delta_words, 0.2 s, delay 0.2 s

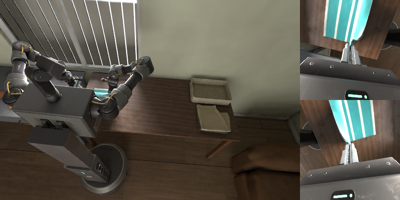R -291 1101 837, -24 95 18, 12 -16 98, 3. L -560 1115 865, 27 95 13, -8 16 -98, 4. Base. Camera 1408, 3 82 57, 100 -4 0

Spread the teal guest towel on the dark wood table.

R left 3 down 34 near 33 tipnear 2 close 3 L left 2 down 33 near 33 tipnear 2 tipleft 1 close 4 B500500500
